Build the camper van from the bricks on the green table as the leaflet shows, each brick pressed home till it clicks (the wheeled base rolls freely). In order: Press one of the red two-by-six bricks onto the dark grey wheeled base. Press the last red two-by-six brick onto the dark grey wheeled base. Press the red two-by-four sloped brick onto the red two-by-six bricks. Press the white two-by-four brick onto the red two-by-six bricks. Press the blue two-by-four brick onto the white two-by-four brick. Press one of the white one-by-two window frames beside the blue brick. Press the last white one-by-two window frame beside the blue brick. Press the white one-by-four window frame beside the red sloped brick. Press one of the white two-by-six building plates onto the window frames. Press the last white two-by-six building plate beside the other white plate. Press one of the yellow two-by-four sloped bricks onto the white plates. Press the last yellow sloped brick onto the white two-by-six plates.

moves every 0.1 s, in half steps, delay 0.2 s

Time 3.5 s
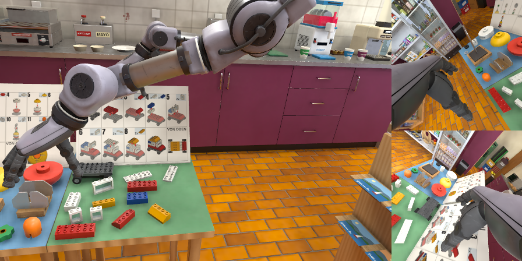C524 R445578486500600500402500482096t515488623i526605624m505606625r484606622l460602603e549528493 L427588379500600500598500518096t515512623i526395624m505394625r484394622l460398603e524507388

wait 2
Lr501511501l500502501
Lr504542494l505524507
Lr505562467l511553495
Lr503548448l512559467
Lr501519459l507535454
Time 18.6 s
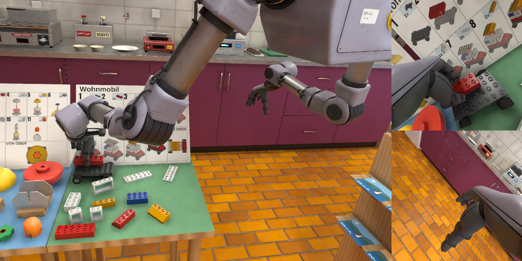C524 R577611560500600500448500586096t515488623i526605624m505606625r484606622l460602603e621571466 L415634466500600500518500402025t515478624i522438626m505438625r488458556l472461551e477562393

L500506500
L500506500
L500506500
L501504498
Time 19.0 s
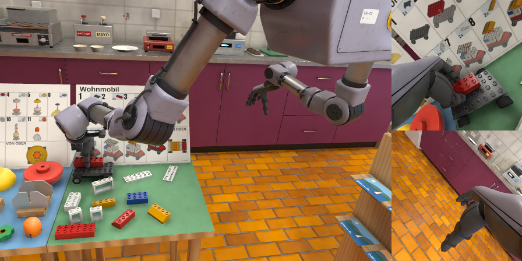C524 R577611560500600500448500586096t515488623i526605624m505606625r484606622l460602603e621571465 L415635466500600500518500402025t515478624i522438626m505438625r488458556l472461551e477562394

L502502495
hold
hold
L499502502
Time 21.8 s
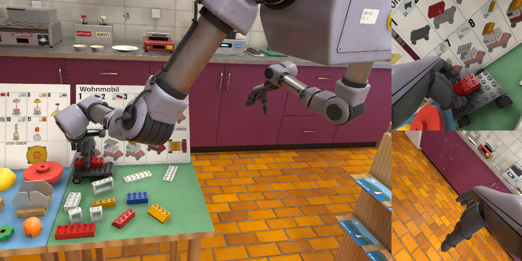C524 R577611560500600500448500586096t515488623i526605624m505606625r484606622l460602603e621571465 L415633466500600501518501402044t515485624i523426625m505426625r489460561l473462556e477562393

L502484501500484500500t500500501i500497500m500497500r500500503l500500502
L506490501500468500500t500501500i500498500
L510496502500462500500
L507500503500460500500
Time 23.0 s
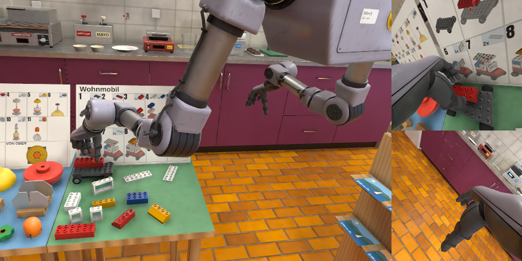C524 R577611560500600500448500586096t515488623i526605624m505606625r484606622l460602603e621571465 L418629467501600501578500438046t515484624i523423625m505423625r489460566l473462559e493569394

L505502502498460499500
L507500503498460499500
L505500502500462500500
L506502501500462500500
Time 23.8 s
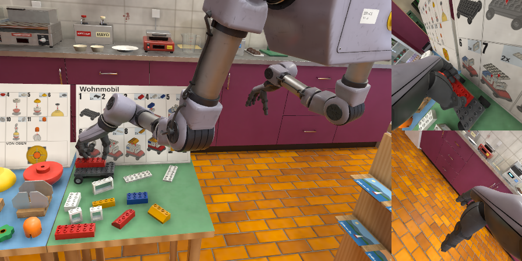C524 R577611560500600500448500586096t515488623i526605624m505606625r484606622l460602603e621571465 L421630468500600501600500492046t515484624i523423625m505423625r489460566l473462559e500570405

L505502502500470500500
L504502502500478500500
L503506499498488499500
L500508500
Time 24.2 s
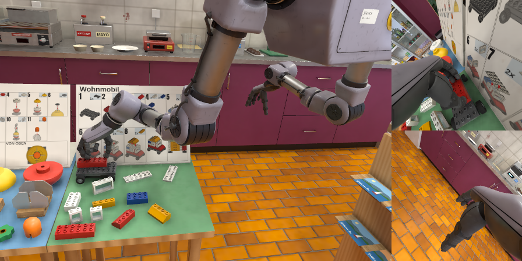C524 R577611560500600500448500586096t515488623i526605624m505606625r484606622l460602603e621571465 L422630468500600501599500515046t515484624i523423625m505423625r489460566l473462559e501569411

L501510498
L503514497
L509520495499500497500
L512526492498500495500t501499500m500500501
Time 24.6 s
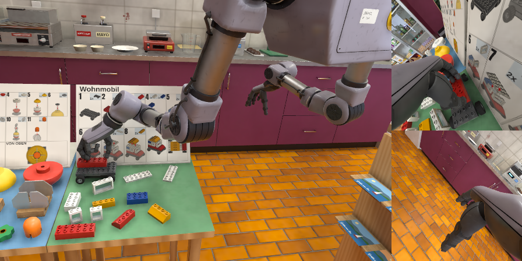C524 R577611560500600500448500586096t515488623i526605624m505606625r484606622l460602603e621571465 L422631468500600500599500517047t515485624i523423625m505423625r489460566l473462559e501569412

L516534490499500493500i500499500
L519542487498500490500t501497501
L523548482499500488500
L527554479499500487500t500495500i500501501
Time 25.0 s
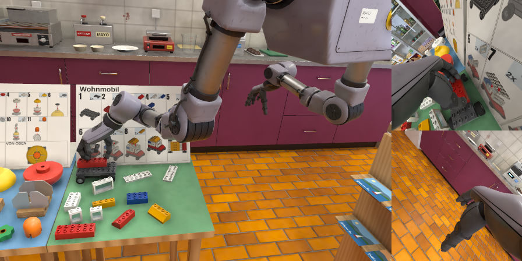C524 R576611560500600500448500586096t515488623i526605624m505606625r484606622l460602603e621571465 L422631469500600500599500517048t515486624i523424625m505423623r489460566l473462559e501569412

Lt500490499i500503501m500501502r500499498l500500498
L529554480r500500497
Lr500500497l500500497
Lr500500497
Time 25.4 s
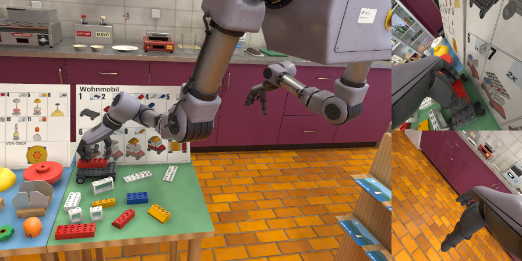C524 R576611560500600500448500586096t515488623i526605624m505606625r484606622l460602603e621571465 L421632469501600501599499517047t515487625i523425624m505424623r489460564l473462558e501569412

hold
hold
L530556478r500499499l500499499
L530558478
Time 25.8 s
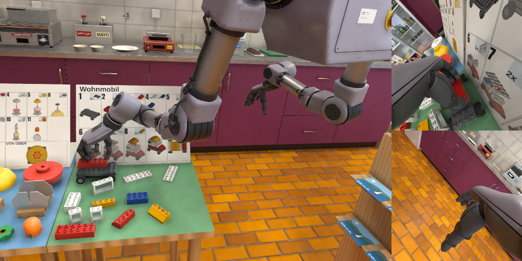C524 R576611560500600500448500586096t515488623i526605624m505606625r484606622l460602603e621571465 L422632469500600501599500517047t515487625i523425625m505424623r489460561l473462556e501569412

L530560478496500485500l500499499
L532560477l500500499
hold
hold
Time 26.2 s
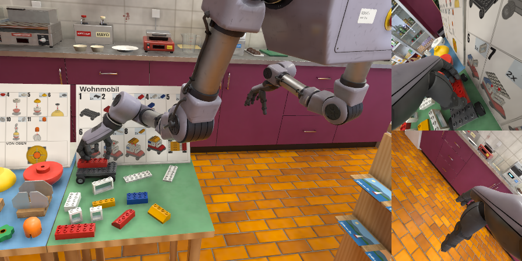C524 R576611560500600500448500586096t515488623i526605624m505606625r484606622l460602603e621571465 L421632469500600500599500516047t515487625i523425624m505424623r488459560l473461555e501569412

hold
Lr500500499
hold
hold
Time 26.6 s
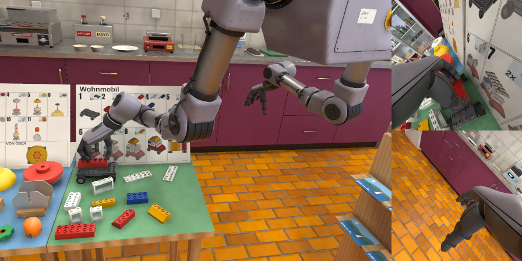C524 R576611560500600500448500586096t515488623i526605624m505606625r484606622l460602603e621571465 L422632469500600500599500516047t515487625i523425624m505424623r488459560l473461554e501569412

L523538484499498488500t500495500i500501501m500500501
L516516490499498493500t500501500i500501500m500501500r500500501
L508502493499500497500i500499500m500499500
L495492496500500500500t500501500
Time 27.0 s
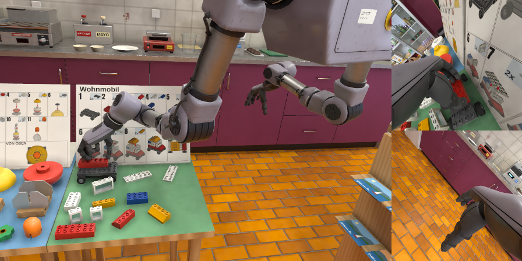C524 R577611560500600500448500586096t515488623i526605624m505606625r484606622l460602603e621572465 L423631469501600500599499517048t515487625i523425625m505424623r488459560l473461554e501569412

L491488500502500501500t500501500i500498500
L494488504502502501500t500497500i500500501m500499502r500501506l500501505
L496496500500516500500t500499500i500499501m500497502
L493502497500530500500t501487498i500505499m500504500r500501503l500501503
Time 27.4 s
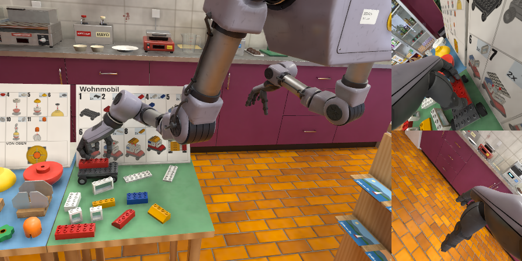C524 R577610560500600500448500586096t515488623i526605624m505606625r484606622l460602603e621572466 L422629469500600501599500516050t515488625i523423625m505423624r489459562l473462556e501569411

L489502495500538500500t500498500i500501500m500501500r500500501l500500501
L490500498500538500500t500497500i500501500m500501500
L489500500500538500500t499502501i500498501
L490500498500538500500i500499500
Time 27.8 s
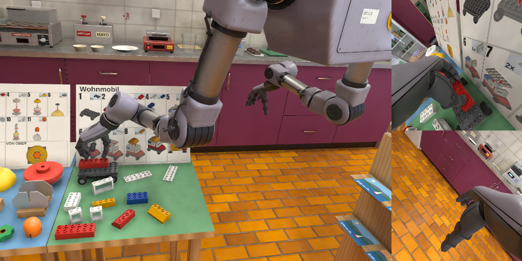C524 R577611560500600500448500586096t515488623i526605624m505606625r484606622l460602603e621571466 L420629468500600500600500491043t515482624i523425625m505424625r489460566l473462559e500570406

L490500498502538501500t500501500
L490502498502538501500
L490502498500536500500
L490500498501536498500
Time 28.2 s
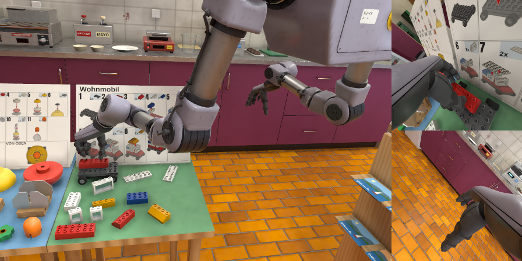C524 R577611560500600500448500586096t515488623i526605624m505606625r484606622l460602603e621571466 L418629468500600500593501463044t515483625i523424625m505424625r489460566l473462559e496570399

L488500497501536498500
L488500497500538500500
L490500498500538500500
L490500498502538501500
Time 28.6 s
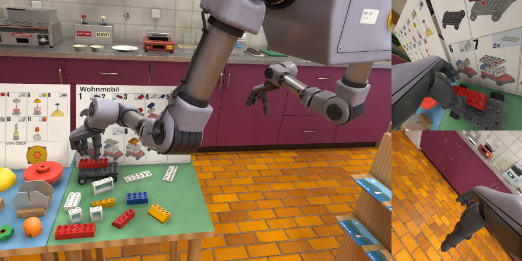C524 R577611560500600500448500586096t515488623i526605624m505606625r484606622l460602603e621571466 L416629467500600500579500439044t515483625i523424625m505424625r489460566l473462559e491568395

L490500498500536500500
L490500498500538500500
L487500499500538500500
L488500497500538500500
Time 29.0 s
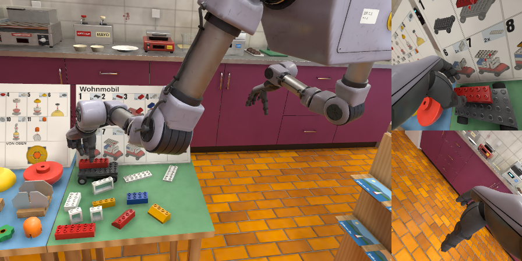C524 R577611560500600500448500586096t515488623i526605624m505606625r484606622l460602603e621571465 L414629467500600500558500419044t515483625i523424625m505424625r489460566l473462559e485566392

L490500498501538498500
L490500498501538498500
L489500500500538500500
L489500500500534500500
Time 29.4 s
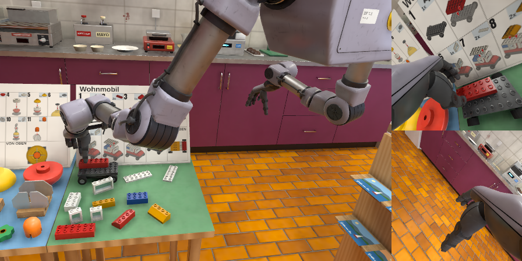C524 R577611560500600500448500586096t515488623i526605624m505606625r484606622l460602603e621571465 L411630466500600500533500406044t515483625i523424625m505424625r489460566l473462559e477562392

L494498499500522500500
hold
hold
L500502500
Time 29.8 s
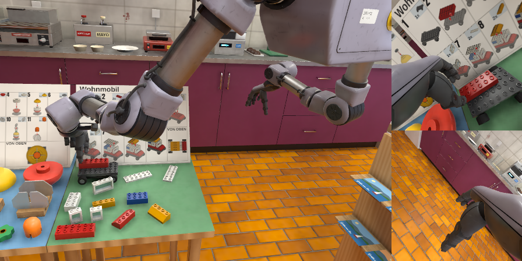C524 R577611560500600500448500586096t515488623i526605624m505606625r484606622l460602603e621571465 L410629466500600500516500401044t515483625i523424625m505424625r489460566l473462559e473560394

hold
hold
hold
L519500502500494500500
L536502503500490500500
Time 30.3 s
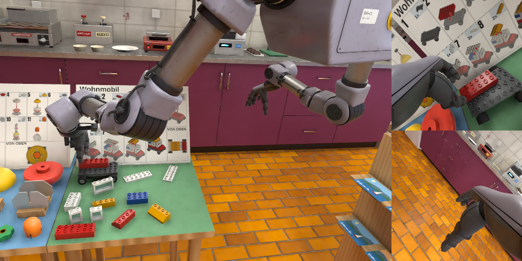C524 R577611560500600500448500586096t515488623i526605624m505606625r484606622l460602603e621571465 L410629466500600500517500401044t515483625i523424625m505424625r489460566l473462559e473559394

L543504502
L537500501
L521498503
L508500501
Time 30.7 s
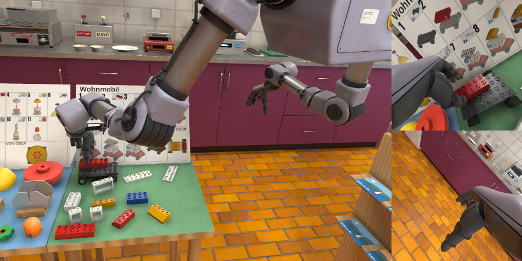C524 R577611560500600500448500586096t515488623i526605624m505606625r484606622l460602603e621571466 L417630467500600500521500402044t515483625i523424625m505424625r489460566l473462559e479563390

hold
hold
L498514499
L497528501t500498500i500502500m500501500
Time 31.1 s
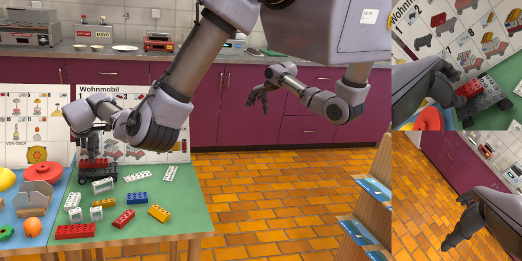C524 R577611560500600500448500586096t515488623i526605624m505606625r484606622l460602603e621571466 L419630467500600500521500402044t515483625i523424625m505424625r489460566l473462559e480563389

L499530502t500494500i500505500m500504500
L502526501t500498500m500504500
Lt500501500i500505500m500504500
L503506499t500501500i500505500m500504500
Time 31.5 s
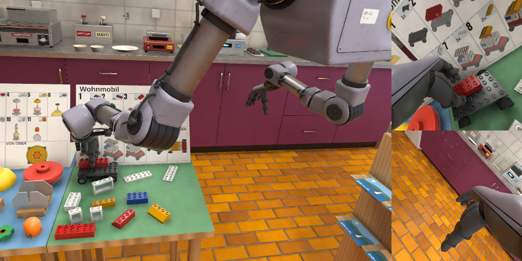C524 R577611560500600500448500586096t515488623i526605624m505606625r484606622l460602603e621571465 L418635467500600500521500402038t515481625i523428625m505427625r489460566l473462559e480564393

L503506499i500505500m500504500
Li500505500m500504500
Li500505500m500504500
Li500505500m500504500
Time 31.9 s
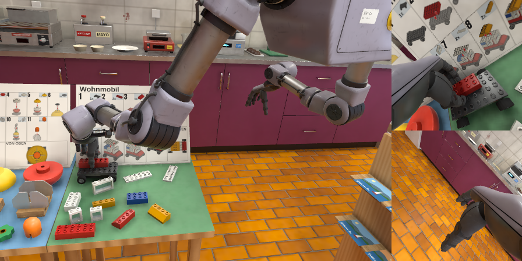C524 R577611560500600500448500586096t515488623i526605624m505606625r484606622l460602603e621571465 L418635467500600500521500402034t515481624i522434625m505432625r489460566l473462559e480564393

Li500505500m500504500
Li500501500m500504500
Lm500504501
Lm500502500
Lt502483497i499509497m500505497r500500499l500500499
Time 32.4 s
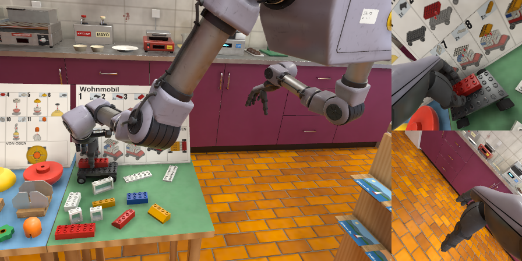C524 R577611560500600500448500586096t515488623i526605624m505606625r484606622l460602603e621571465 L418635467500600500521500402030t514482624i522438626m505437626r489460566l473462559e480564393

Lt503469491i499516494m500512493r500500497l500500497
Lt505458485i498521492m500517491
Lt505461485r500500497l500500498
Lt505461485i498522491m500518491r500500497l500500498
Lr500500497l500500498
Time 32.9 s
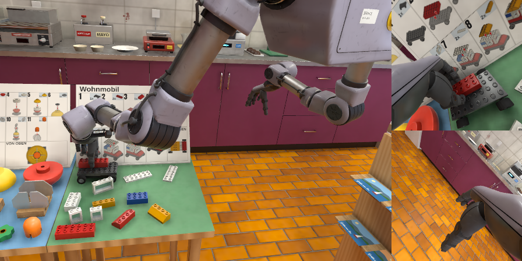C524 R577611560500600500448500586096t515488623i526605624m505606625r484606622l460602603e621571465 L418635467500600500521500402026t514479624i522439625m505438625r489460563l473462556e480564393

Lr500500497l500500498
L503504499
L503492499r500499497l500499498
L502482501
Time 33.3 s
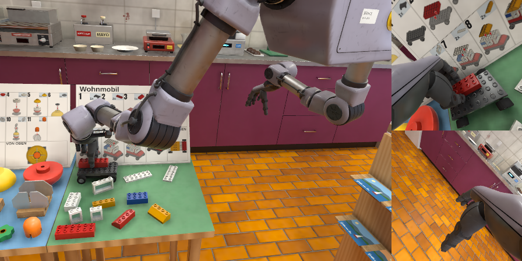C524 R577611560500600500448500586096t515488623i526605624m505606625r484606622l460602603e621571465 L418635467500600500521500402026t514479624i522439625m505438625r489460559l473462554e480564393

L498478504
L498484505r500499499l500499498
L499498506
L500512504
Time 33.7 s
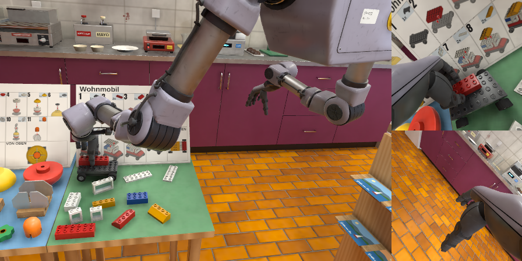C524 R577611560500600500448500586096t515488623i526605624m505606625r484606622l460602603e621571465 L418632467500600500521500402026t514479624i522439625m505438625r488459557l473461552e480563392

L501512503
L500504500500502500500
hold
hold
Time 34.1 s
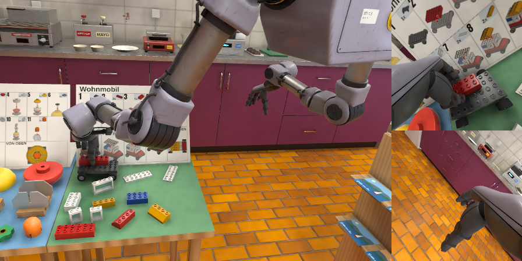C524 R577611560500600500448500586096t515488623i526605624m505606625r484606622l460602603e621571465 L418634468500600500521500402026t514479624i522439625m505438625r488458556l472460551e480564393

hold
L499500502503500497500
L497500501507500494500
L496498500507502494500
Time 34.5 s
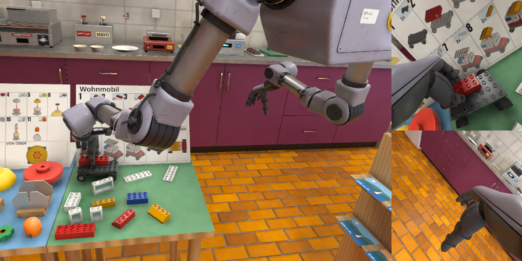C524 R577611560500600500448500586096t515488623i526605624m505606625r484606622l460602603e621571465 L418634468500600501520500402026t514479624i522439625m505438625r488458556l472460551e480563393

L498498499507502494500
L498500499
hold
L500504500
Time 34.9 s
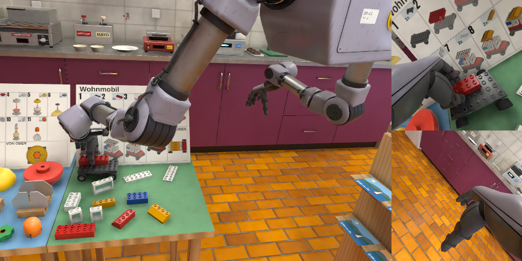C524 R577611560500600500448500586096t515488623i526605624m505606625r484606622l460602603e621571465 L418633468504600506519505402026t514479624i522439625m505438625r488458556l472460551e478562392

L502506501
L502506501
L500504500
L499504497
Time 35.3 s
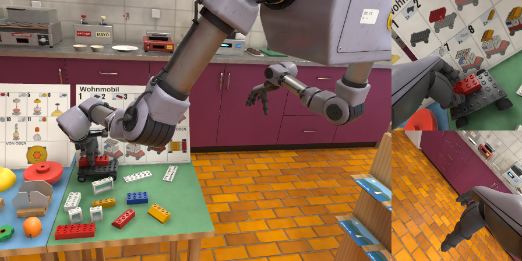C524 R577611560500600500448500586096t515488623i526605624m505606625r484606622l460602603e621571465 L418634468504600506519505402026t514479624i522439625m505438625r488458556l472460551e478562393

L501504494
hold
hold
L502504501
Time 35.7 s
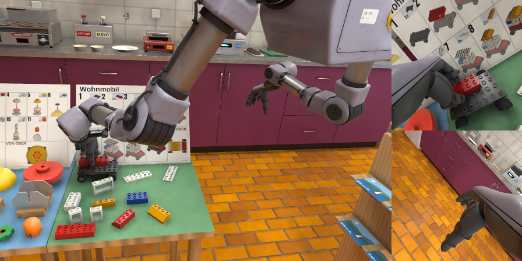C524 R577611560500600500448500586096t515488623i526605624m505606625r484606622l460602603e621571465 L418635468504600506519505402026t514478624i522438626m505438625r488458556l472460551e478562393

L500504504
L500502504
L501502503503500499500
L503502499
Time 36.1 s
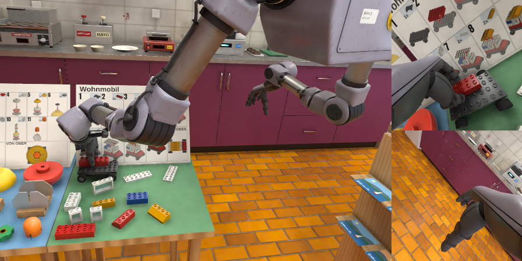C524 R577611560500600500448500586096t515488623i526605624m505606625r484606622l460602603e621571465 L418635469504600505519504402026t514478624i522439626m505438625r488458556l472460551e478562394

L502502495
L504506495
L504510495
hold
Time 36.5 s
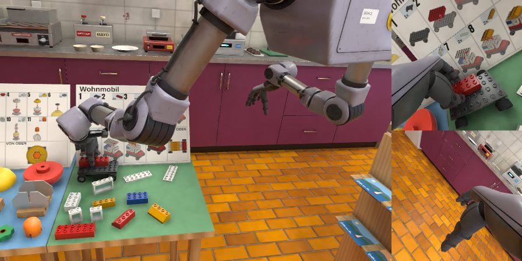C524 R577611560500600500448500586096t515488623i526605624m505606625r484606622l460602603e621571465 L418635469505600506519505402026t514478624i522438626m505438625r488458556l472460551e478562393

hold
hold
hold
hold
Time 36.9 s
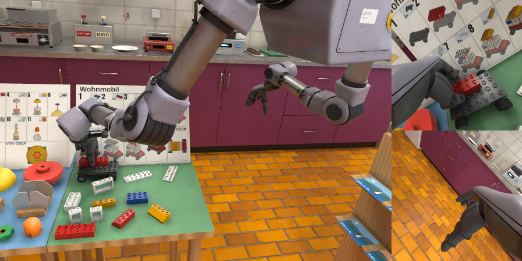C524 R577611560500600500448500586096t515488623i526605624m505606625r484606622l460602603e621571465 L418635469505600506519505402026t514478624i522438626m505437625r488458556l472460551e478562393

L503506497t503480495i499512496m500510496
L501502498t500501500i500501500m500501500
L500500500i500499500m500499500
hold
L500500500t500500499i500500499
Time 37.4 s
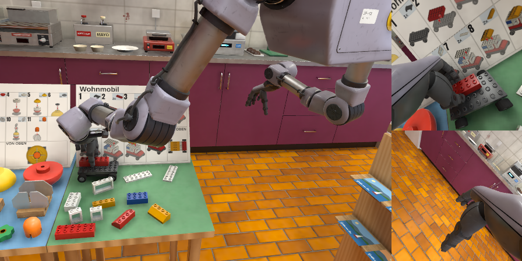C524 R577611560500600500448500586096t515488623i526605624m505606625r484606622l460602603e621572465 L418635469505600506519505402028t514480624i522437626m505436626r488458556l472460551e478562393

Lt500501500i500499500m500499500
Lt500504500i500495500m500495500
L500496500t501505500i501488499m500491499r500501505l500501504
L500488500t501504500i501491499r500502506l500501505
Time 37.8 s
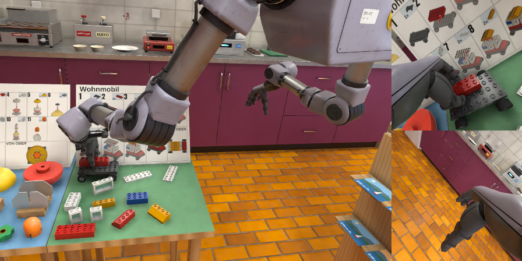C524 R577611560500600500448500586096t515488623i526605624m505606625r484606622l460602603e621571465 L418635469505600506519505402032t514481624i522435626m505434626r488458556l472460551e478562393

L500482500t501500501m500496500r500502506l500501505
L500480500t500497500r500501505l500501505
L500480500500498500500t500499500i500497500m500497500
L502484501497484501500m500497500
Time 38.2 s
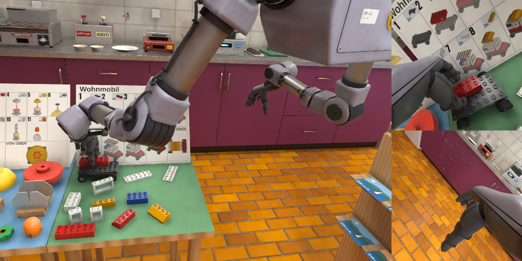C524 R577611560500600500448500586096t515488623i526605624m505606625r484606622l460602603e621571465 L418632469505600506519505402044t515484624i523425625m505426625r489460563l473462556e477562391

L505490502495470502500l500500501
L509496504493462501500
L509500504492460503500
L507502503494462504500
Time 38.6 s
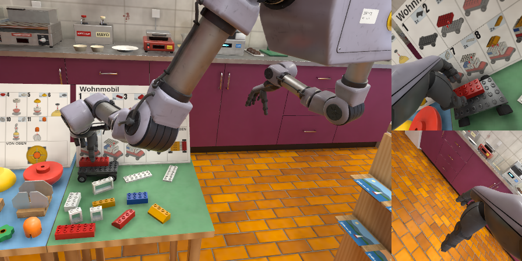C524 R577611560500600500448500586096t515488623i526605624m505606625r484606622l460602603e621571466 L419629469503600504534503406046t515484624i523423625m505423625r489460565l473462559e482565390

L507502503494462504500
L507502503497462503500r500500501
L507502503497460501500
L507502503499460502500
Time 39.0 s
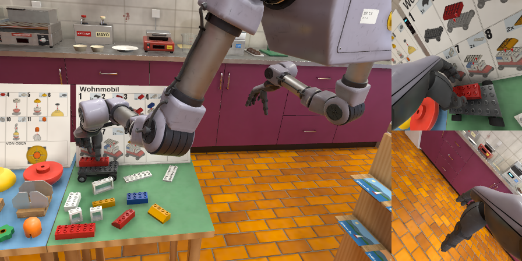C524 R577611560500600500448500586096t515488623i526605624m505606625r484606622l460602603e621571465 L420629469501600500560500420046t515484624i523422625m505423625r489460566l473462559e491568393

L507502503499462502500
L508502501500462500500
L505500502500462500500
L505500502500462500500
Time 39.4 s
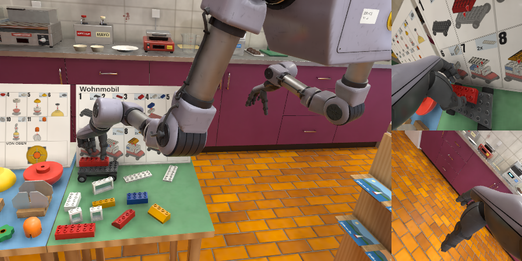C524 R577611560500600500448500586096t515488623i526605624m505606625r484606622l460602603e621571465 L422629470500600500581500441046t515484624i523422625m505423625r489460566l473462559e497570397

L507502503498462499500
L507502503497462501500
L507502503499462502500
L506500501500462500500
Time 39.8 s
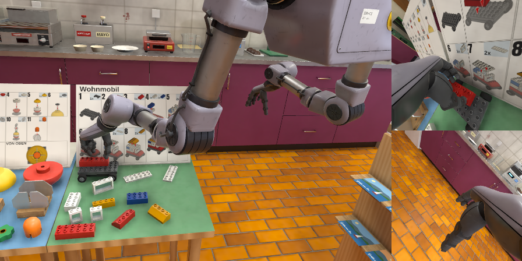C524 R577611560500600500448500586096t515488623i526605624m505606625r484606622l460602603e621571465 L423630470501600500594499466046t515484624i523422625m505423625r489460566l473462559e501570403

L506502501500462500500
L505502502500462500500
L507502503498462499500
L506500501498470499500
